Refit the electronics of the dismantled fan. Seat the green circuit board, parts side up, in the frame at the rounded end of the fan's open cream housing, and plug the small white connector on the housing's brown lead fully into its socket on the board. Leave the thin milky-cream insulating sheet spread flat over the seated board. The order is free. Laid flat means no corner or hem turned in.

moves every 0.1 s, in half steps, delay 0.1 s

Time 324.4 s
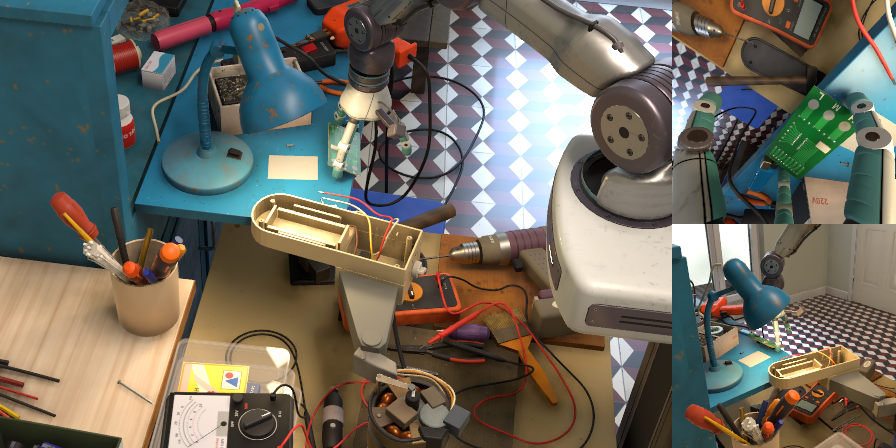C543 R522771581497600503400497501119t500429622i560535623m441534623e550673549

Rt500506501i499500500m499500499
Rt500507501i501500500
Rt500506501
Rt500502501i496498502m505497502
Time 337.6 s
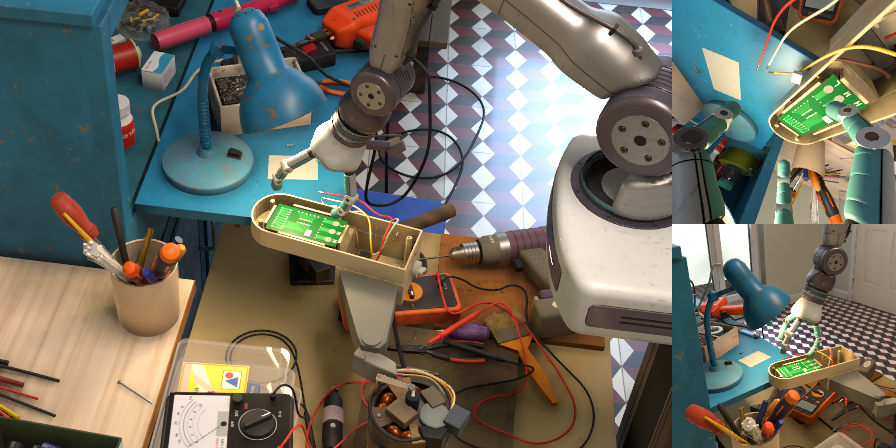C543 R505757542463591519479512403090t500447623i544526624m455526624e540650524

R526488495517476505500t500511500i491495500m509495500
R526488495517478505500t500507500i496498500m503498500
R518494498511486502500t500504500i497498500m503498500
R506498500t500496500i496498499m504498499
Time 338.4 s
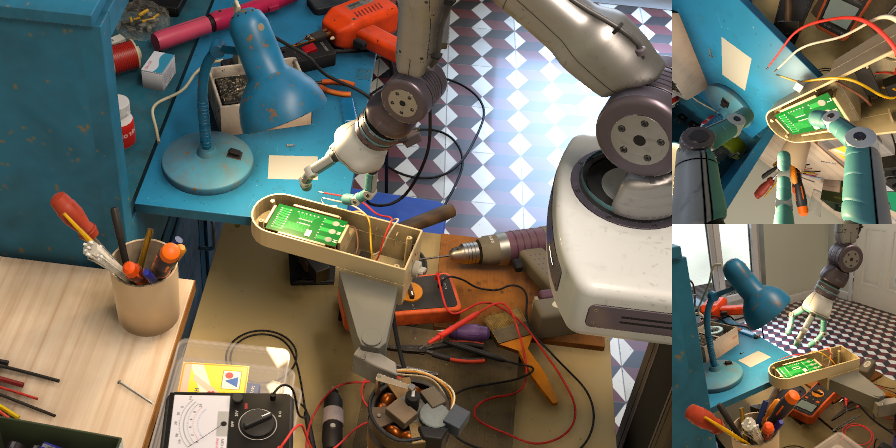C543 R510754541457587523495524403060t500461623i530517623m469518623e541648524

R504508505522472503500
R505516507544448504500m496502500
R505526507555440506500t500499500i502501500
R504534505553448507500
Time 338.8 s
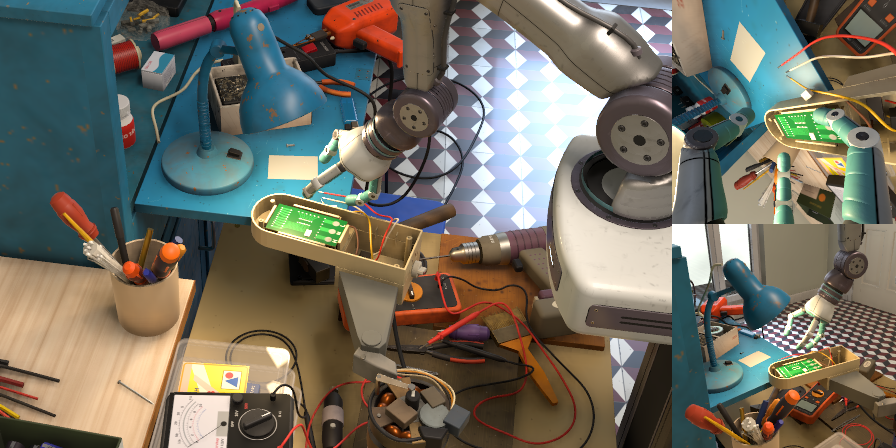C543 R510756542449581529518543411065t500461624i534520623m466519623e540652526

R501538504537470508500
R501536502516490509500
R500524500
hold
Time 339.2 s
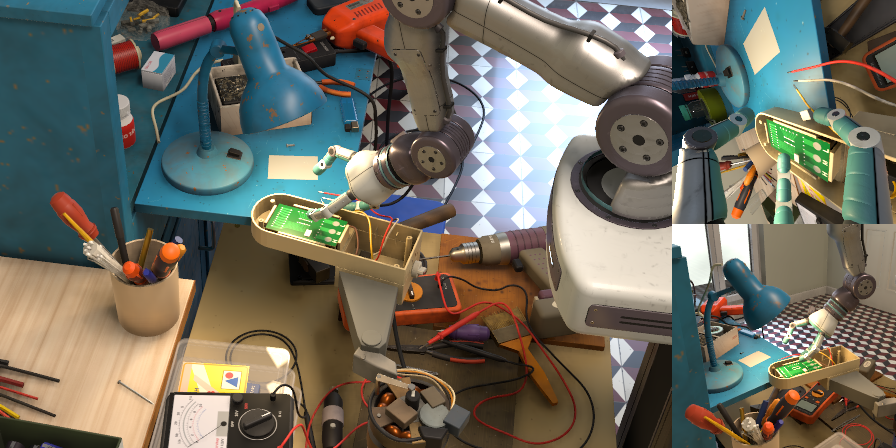C543 R510764543439571534530562427065t500461623i534520623m466520623e535666529

hold
hold
hold
hold
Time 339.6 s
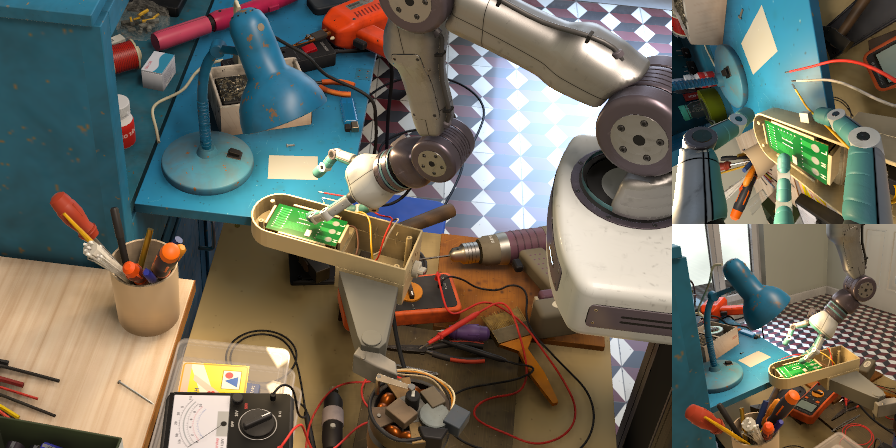C543 R510764543438571534530562427065t500461623i534520623m466520623e535668529

hold
hold
R500504500501500502500
R500508500499502503500
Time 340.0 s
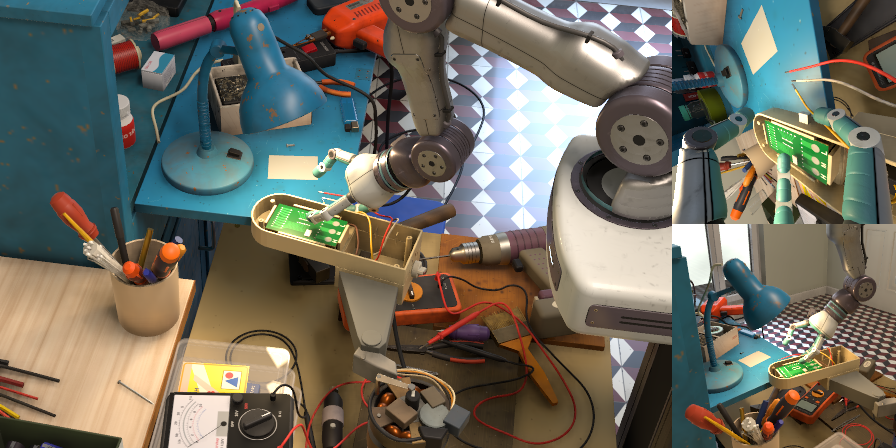C543 R510764543438571535530562427065t500461623i534520623m466520623e535668529

R498510501498504505500
R498510501i499500500
R496508501499502503500
R492504503499502503500t500501500i499499500m501499500
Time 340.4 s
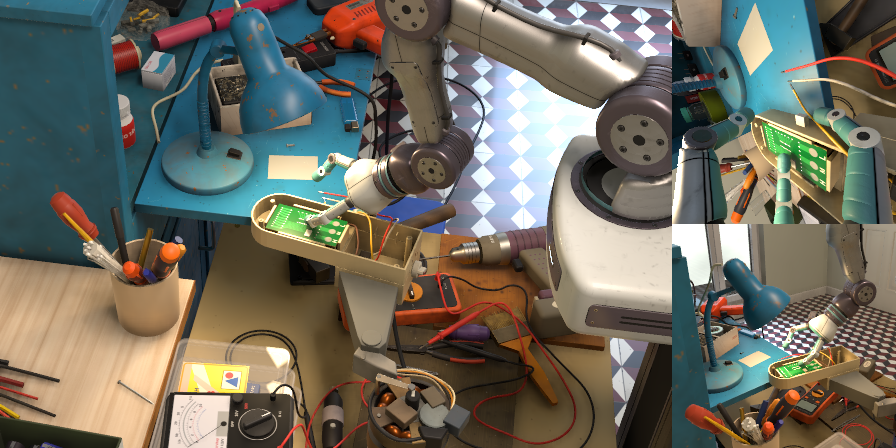C543 R509766543437570535527562426065t500461623i534520623m466520623e534671529

R491500505499502504500t500505499i494496499m506496499
R491500505t500509498i489494498m511493498
R493500505499502504500t500513498i485491497m515491497
R493500505499502504500t500498501i502501501m497502501
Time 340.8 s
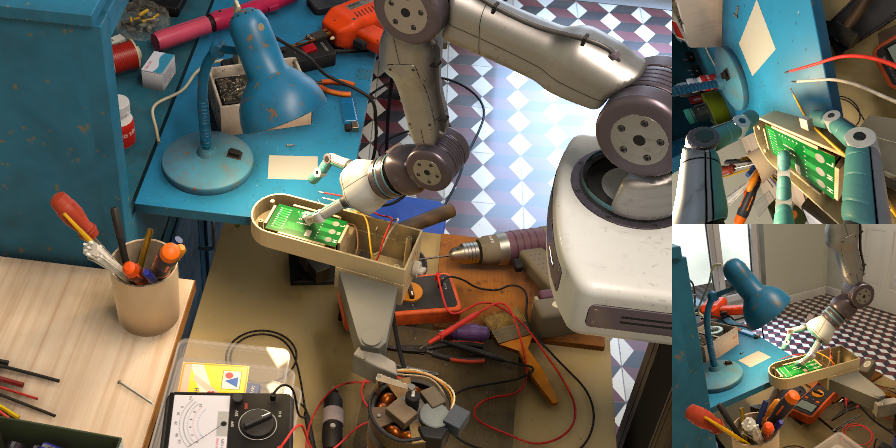C543 R507767544436568535525562425051t500467622i529516622m473515622e534672529

R493500505500502506500m493504502
R495500504t500493501i508504501
R499500503501500504500i505503500
Ri503502500
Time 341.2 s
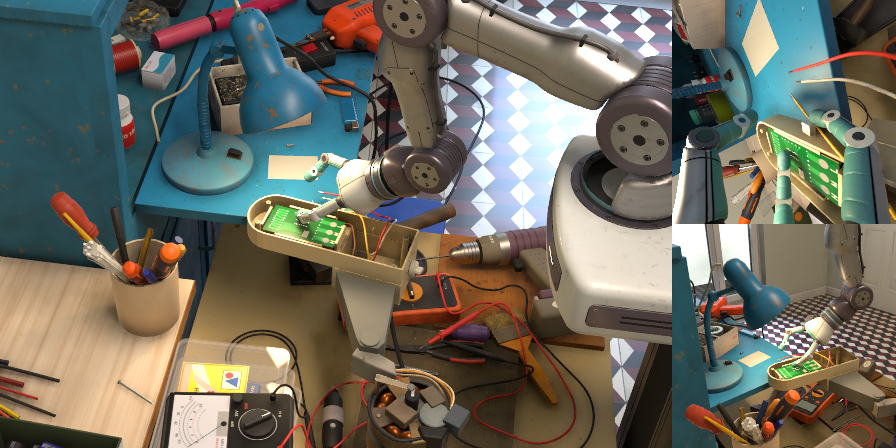C543 R506767544434566536522563425057t500464623i531518623m470518623e534673529

R501500502
hold
Rt500504500i499499500m503498500
R503502501501502504500t500505499i494496499m506496499
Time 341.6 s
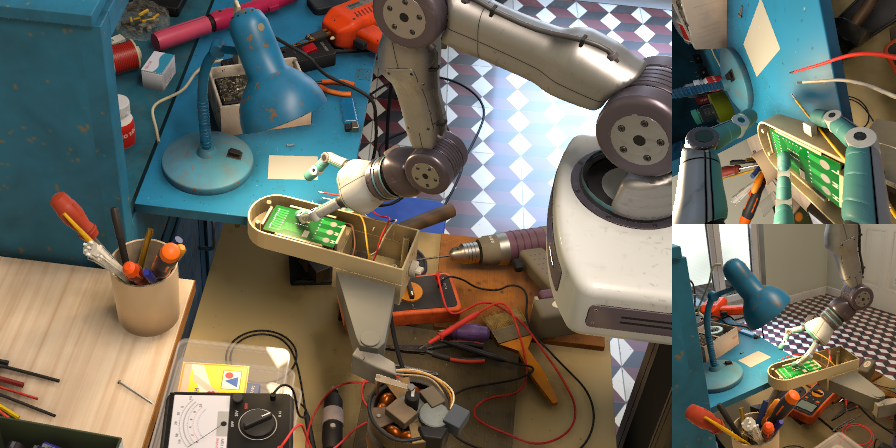C543 R506767544434566537521563425058t500464623i531518623m469518623e534674529

R507504502502502506500t500511498i486492497m514492497
R509504501503502508500t500516496i479488493m520489493
R509502501503502508500
R508502499503502508500t500508497i486492494m511494495
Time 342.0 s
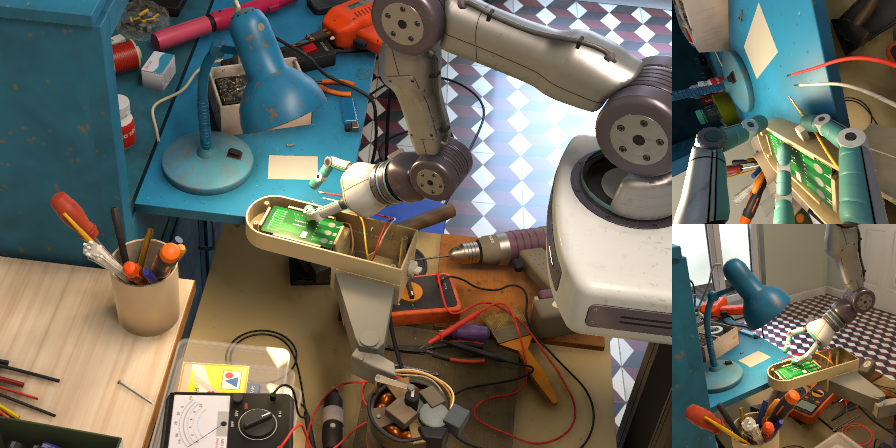C543 R507767545432562538518565426031t500478620i520512621m482510620e533676530

R508500499505500507500t500501500i490494496m508495497
R508500497508498506500t500508498i483490492m516491493
R508500497508496504500t500506499i485491493m514492494
R505500496508496504500t500508498i482490492m516490493
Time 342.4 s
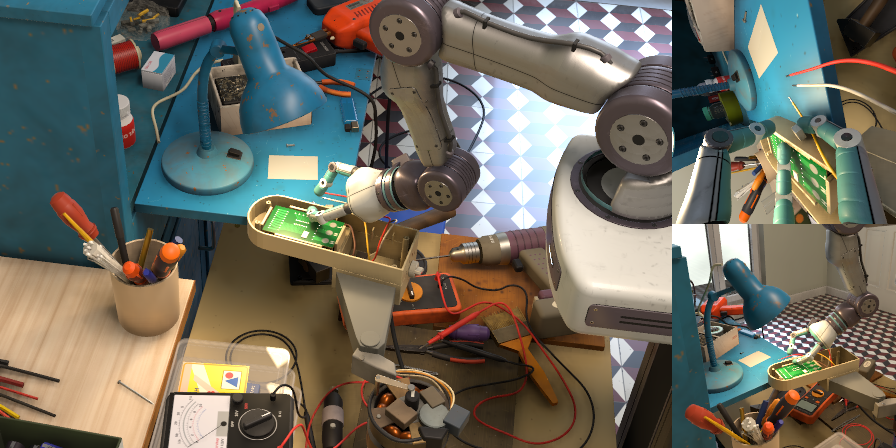C543 R508768544429558540515569429023t500486618i518511621m483510621e533680530

R505500496505496502500t500506498i480488490m519489491
R506500498503498501500t500506498i479488489m519489490
Rt500505499i478487488m520489489
Ri477487487m520488488
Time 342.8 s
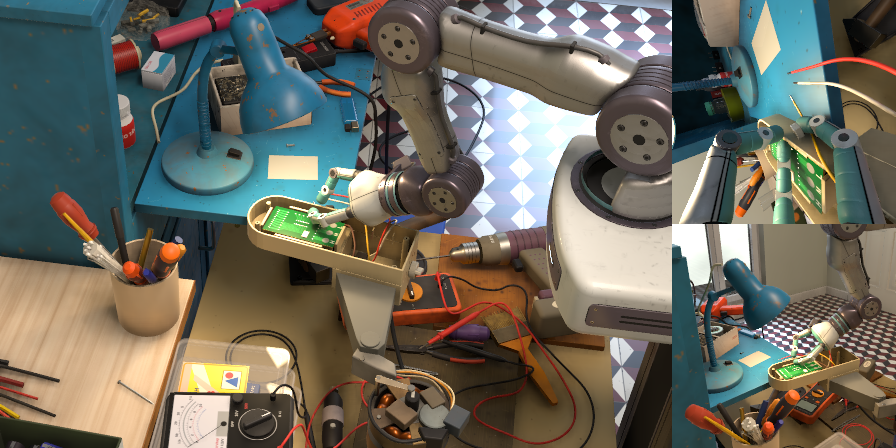C543 R508768543427555540516571432016t500493616i518510622m485509621e533683530

Rt500502500m521488488
Rt500503499i480489488
Rt500504499m521488488
Ri481489488
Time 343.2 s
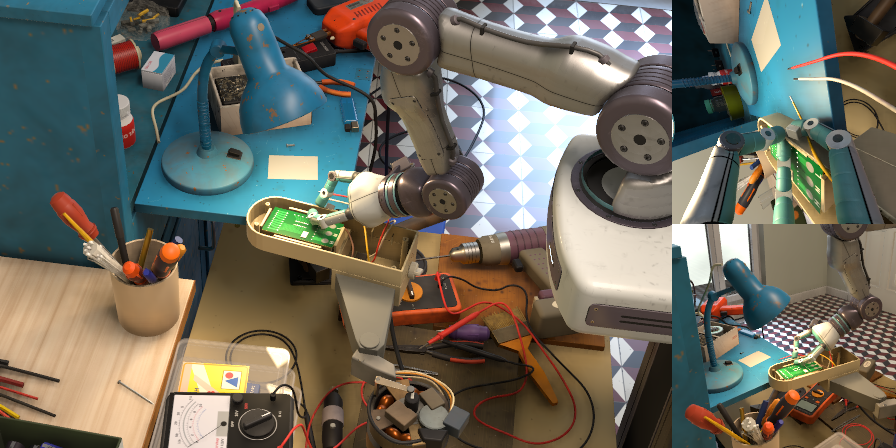C543 R508768542426555540516571432010t500495617i512507621m486508622e532683529

Rt500504498i481489488m522488487
Ri480489488
Rt500505498m522487486
R510500511503502497500t500509495i475486481m527484480
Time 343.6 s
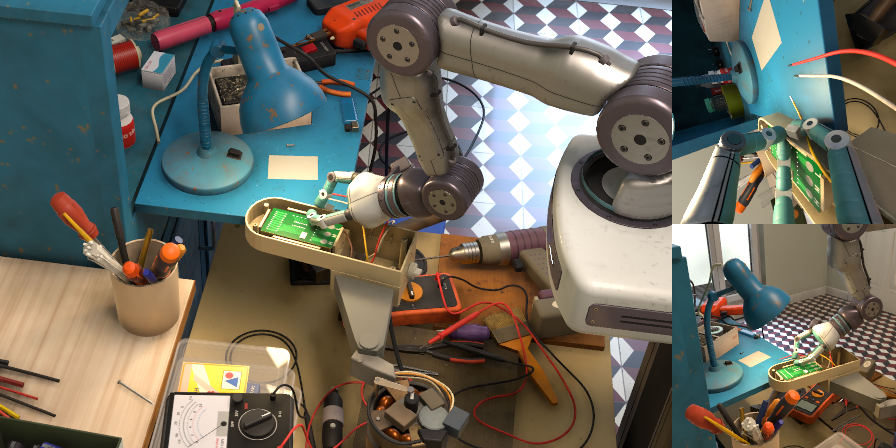C543 R507768542426555539516571432010t500495617i512507622m486508622e532683529

R510498511509496490500t500512493i472484477m530482476
R510496509516490484500t500512492i471483476m531482475
R509496507519486481500
R508496506519484483500
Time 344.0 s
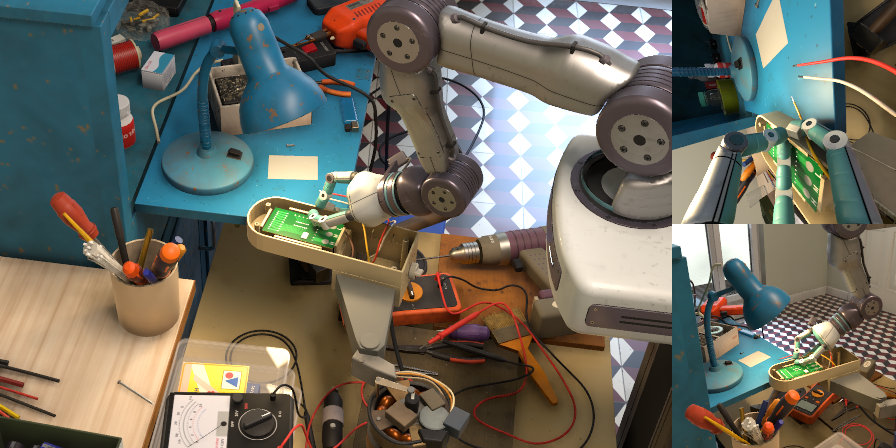C543 R508767542427556539525575439007t500497617i512507622m488507622e532682529

R510496505518486485500t500511493i471483475m530483475
R508494504517486488500
R507494502517488488500
R505496502514488491500m530483474
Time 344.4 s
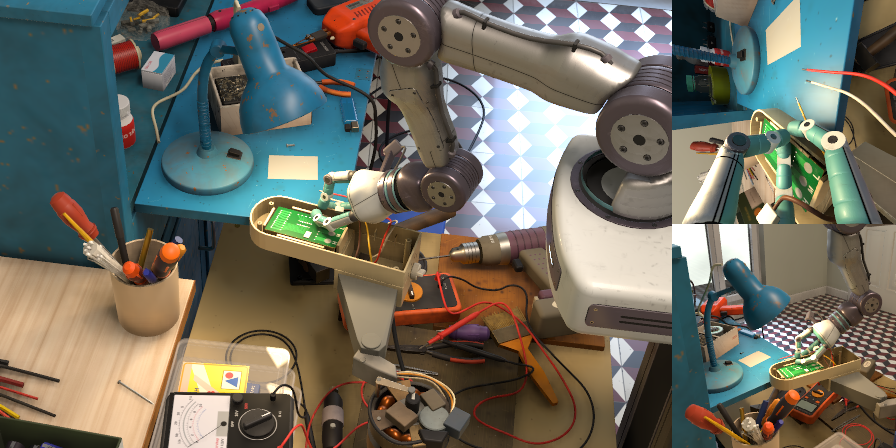C543 R508767542428558538539579452003t500500615i510506622m488507623e532680529

R505496502509494495500t500507495
hold
hold
hold
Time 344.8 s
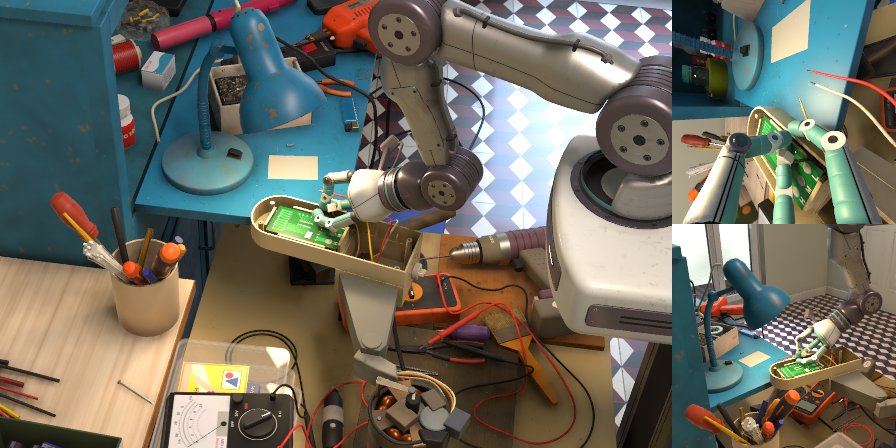C543 R508766542429559538543580458004t500501615i510506622m489506623e532679529

hold
hold
Rt500503498i476486481m526485479
Rt500494504i488493492m514492491
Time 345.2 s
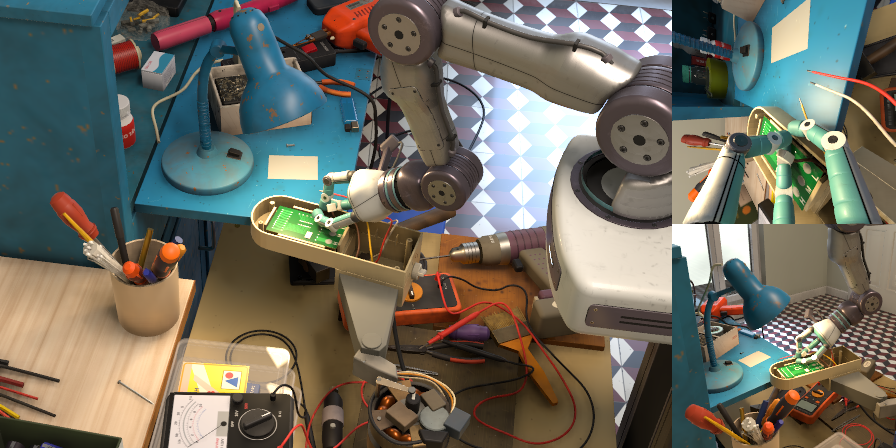C543 R508766542429559538543580458004t500501615i510506622m489506623e533679529

Rt500484508i501500500m500500499
Rt500482508i504502501m497502501
Rt500488505i504502501m496502501
Rt500494502i504502501m496502501
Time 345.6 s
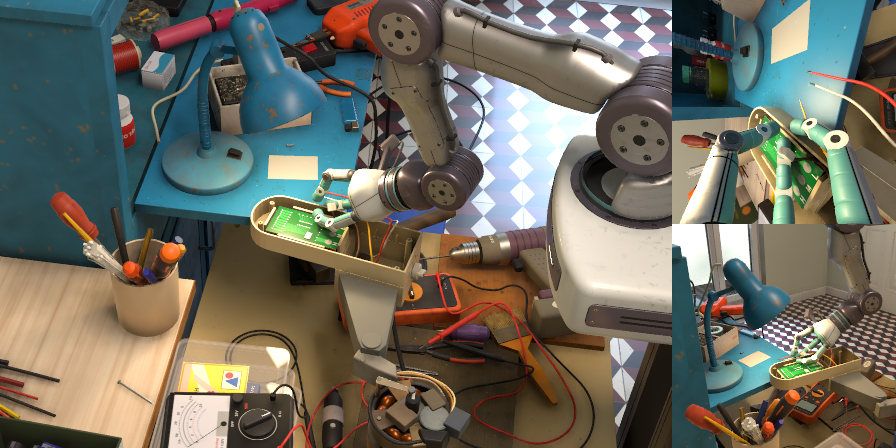C543 R508766542429559539543580458015t500486622i513508623m487507623e533679529

Rt500495500i504502500m495503500
R503498501t500498500i502501500m498501500
R502494499t500494500i505503500m493504500
R500492500t500497500i502501500m497502500
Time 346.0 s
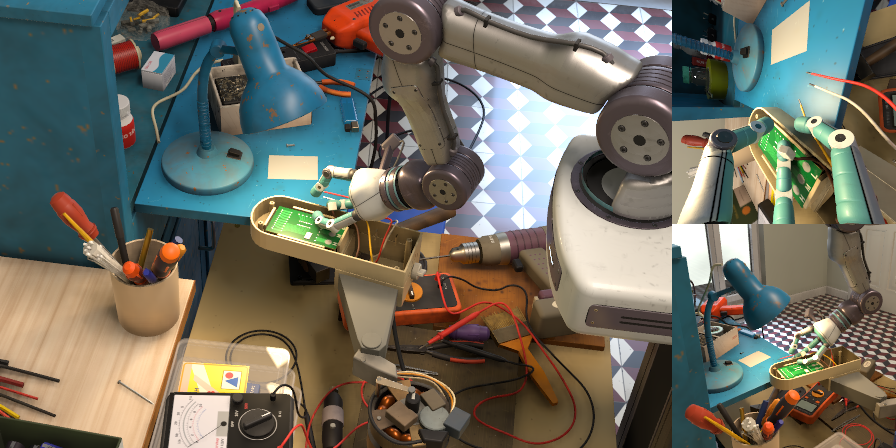C543 R509766542429559539543580458025t500481623i517510623m484509623e533679529

R500490500t500494500i505503500m495503500
R503486501
R506484498
R506484494
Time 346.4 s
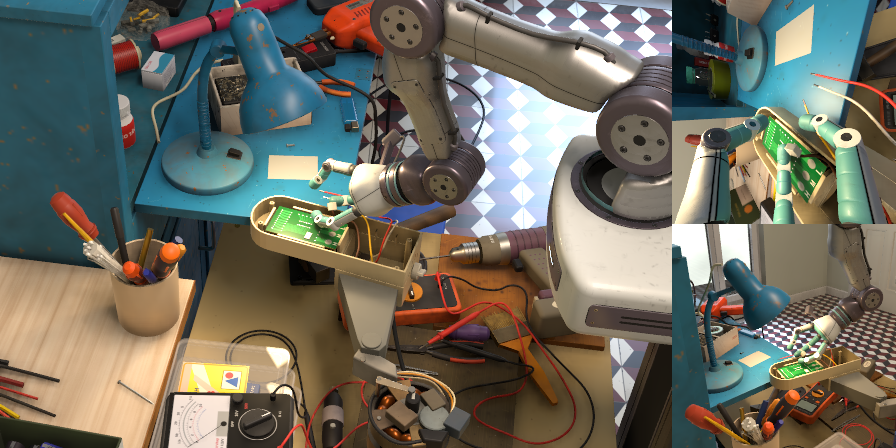C543 R509763542429559539543580458036t500475623i521512623m478512623e533677529

R509484488500498500500
R509486484500498500500
R509492488500498500500
hold
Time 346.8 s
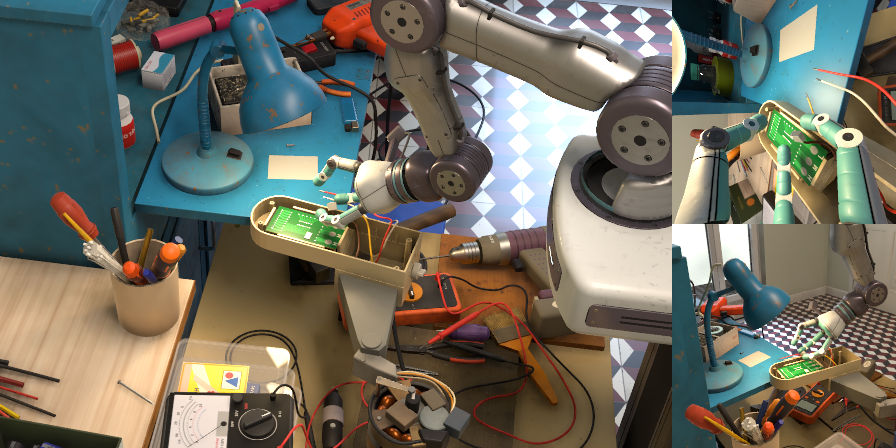C543 R511761539428559538544580458038t500474623i522513623m478513623e533674528

R502500499
hold
hold
R499500504479512488500
R499500509450530473500t500502500i498499500m502499500
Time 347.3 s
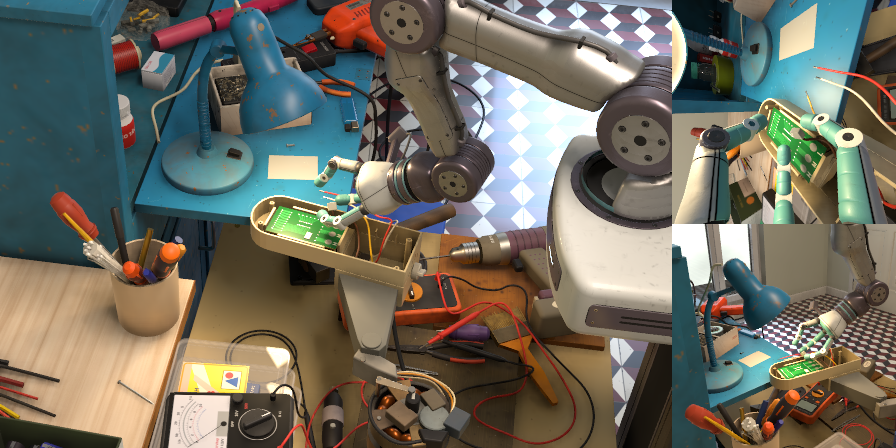C543 R511761539429560537544579457038t500474623i522513623m478513623e533674528

R500500511436544463500t500503499i495497498m504497498
R501500508436550457500t500501500i499499500m501499500
R502500506438554452500t500505499i494496498m506497498
R504502505444558450500t500500501i500500501m499500501
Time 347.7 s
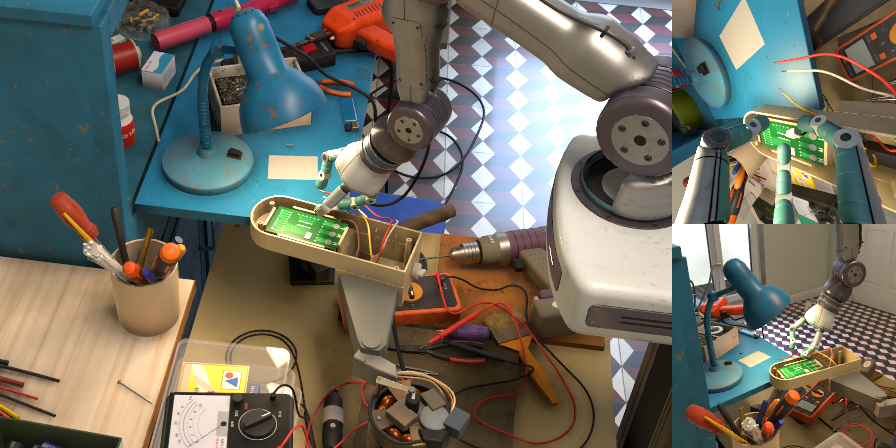C543 R511762540459588522540540417032t500476623i520511623m480511622e537657526

R505502502463542462500t500505499i493496498m506496498
R504500501483520481500t500500501i501500501m499501501
Rt500507498i493496497m507496497
Rt500499500i502501501m499501501
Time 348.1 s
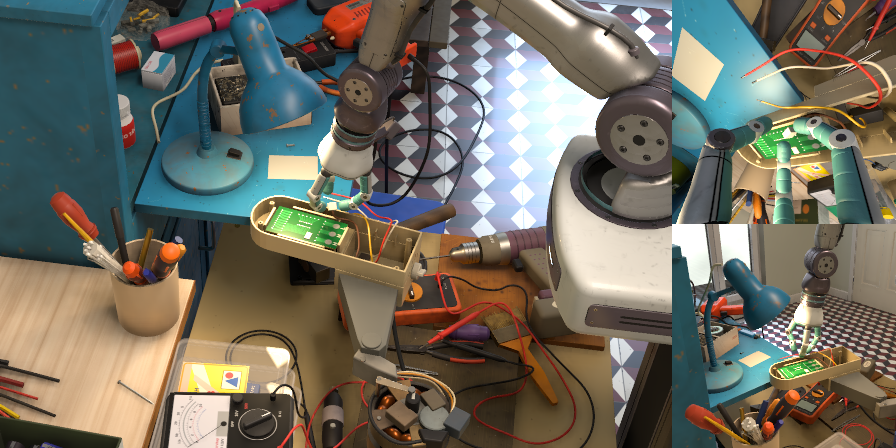C543 R512762541483598509522513403025t500480623i516509622m483510622e539653526

hold
Rt500497501
Rm498501501
hold
hold
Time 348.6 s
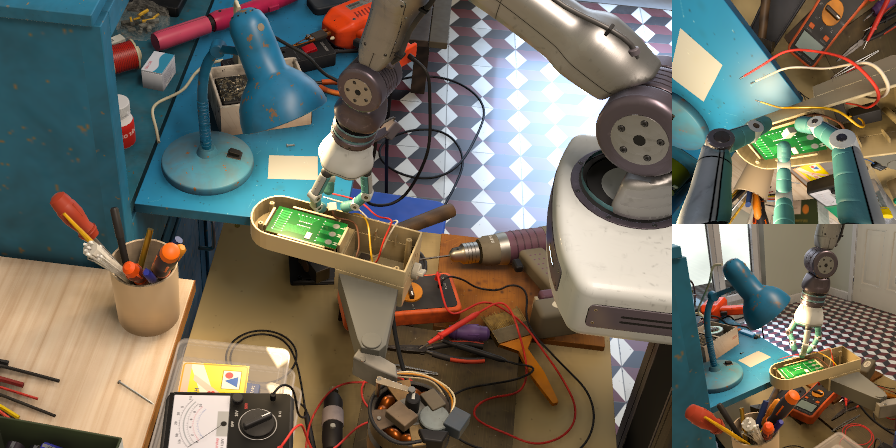C543 R512763541483598509523513403027t500479623i517510623m482510623e539653526

R502502499m501500500
Rt500504499i495497498m505497498
Rt500504500i496498500m504498500
R501500502t500508500i495497500m505497500
Rt500503499i497498499m504498499
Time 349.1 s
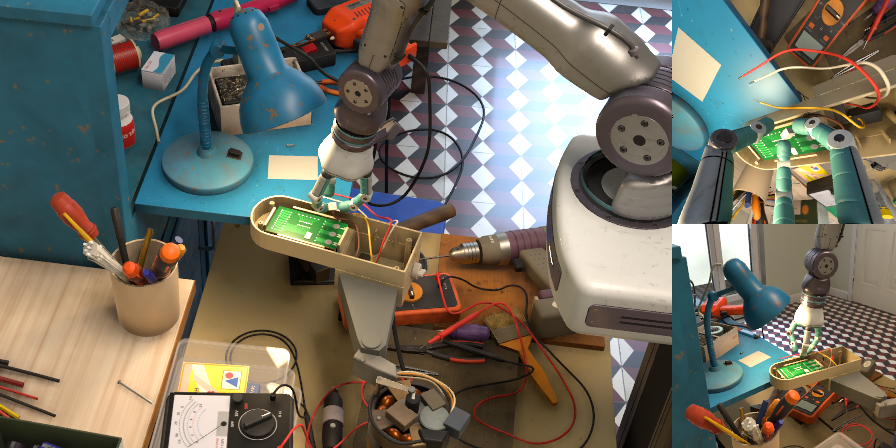C543 R512763540483598509523513403020t500483623i514508622m486508622e539654526

Rt500503500i498499500m503499500
Rt500504501i497498501m503498501
Rt500503501i502501501m498501501
Rt500504500
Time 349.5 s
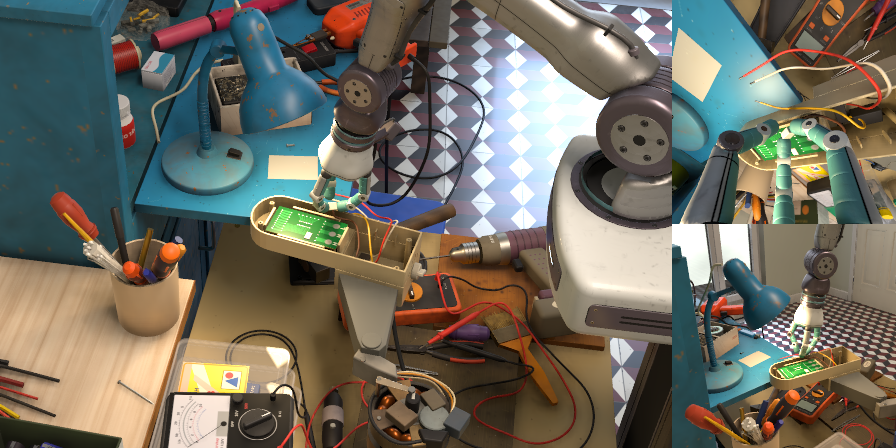C543 R512763541483598509523513403013t500488623i512507623m488507623e539654526

Rt500502499i496498498m505497498
Rt500504498i492495497m508495497
hold
hold
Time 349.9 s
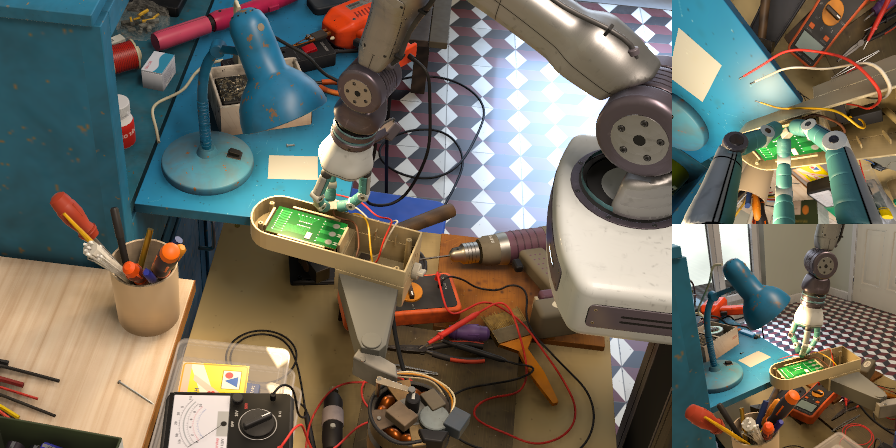C543 R512763541483598509523513403009t500492622i511506623m490506623e539654526

hold
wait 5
R503500501504486501500t500499500i495497497
R501500504507470502500
R502500506509464501500m505497498
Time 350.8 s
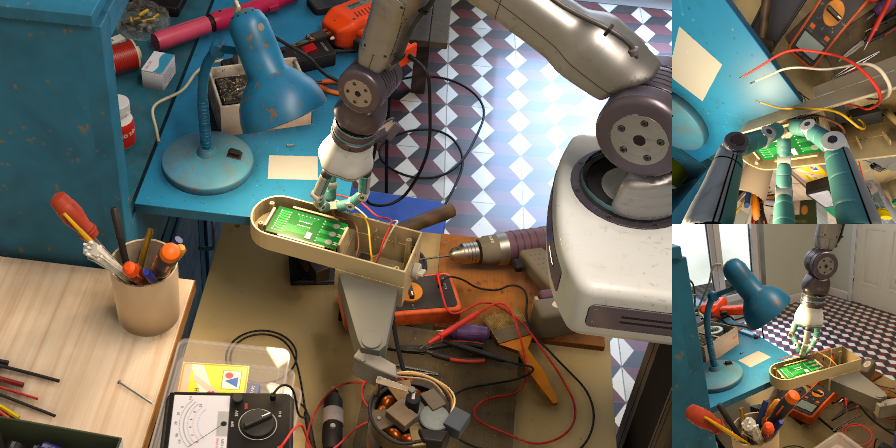C543 R512763541483598509526514404008t500493621i511506623m489506623e539654526

R502502506509464501500i495497498
R500502506511464500500
R500502506511466500500
R501502504511466502500i495497498
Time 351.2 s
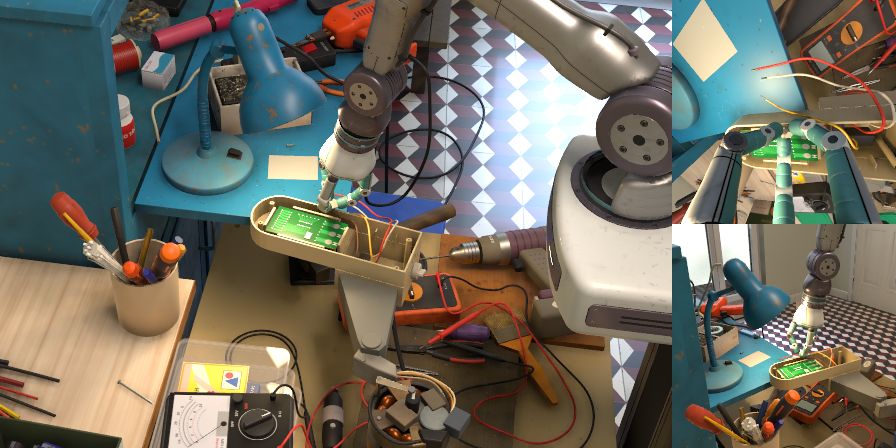C543 R512763542480597511550520416009t500492621i511507623m490506623e539654527

R503502503515466505500
R503502501516468509500
R501504502517474513500
R500504500520482521500m504498498
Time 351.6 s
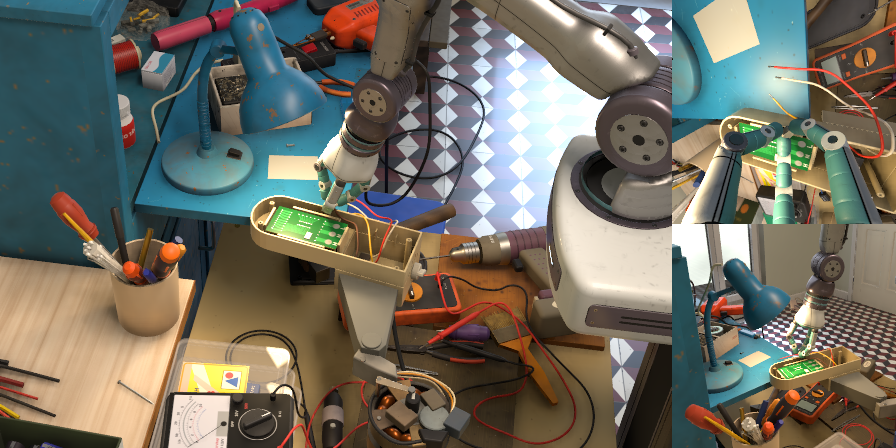C543 R511764542473595515567530432009t500492621i512507624m490506623e539654527

R500504500520490527500
R500504500519496529500
R500504500518498532500
R500504500518500534500
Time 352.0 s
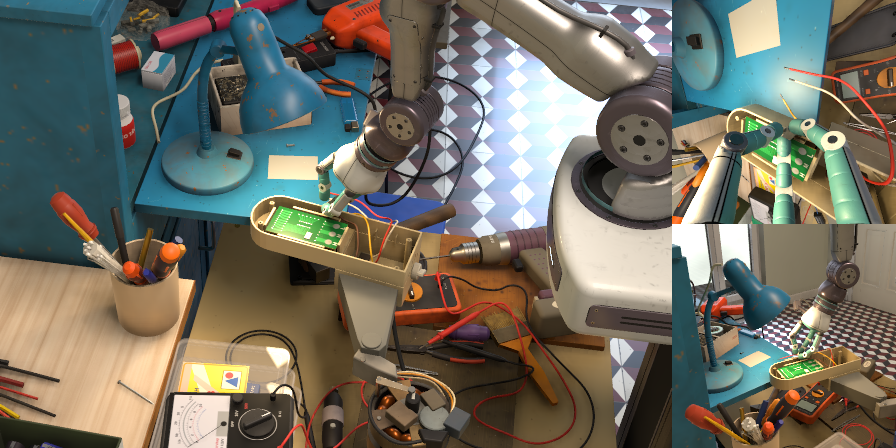C543 R511764542456586525566550444009t500492621i512507623m490506623e537658528

R500504500518500532500
R500504500511500519500
hold
hold
